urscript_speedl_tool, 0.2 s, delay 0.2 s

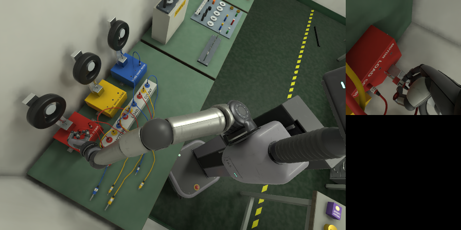R -281 758 197, -18 41 90, -97 8 -23, 5, tips 16 26 90, 15 49 92, 6 38 54, -9 36 48. Base. Camera 891, 16 92 36, 99 -17 0

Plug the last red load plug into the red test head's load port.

speedl(in_tool([0.000, 0.000, 0.000, 0.00, 0.00, 0.00]), a=5)
rq_move(255)
set_thumb([0.000, 0.000, 0.000])
set_index([0.000, 0.000, 0.000])
set_middle([0.000, 0.000, 0.000])
set_ring([0.000, 0.000, 0.000])
set_base([0.000, 0.000, 0.00])
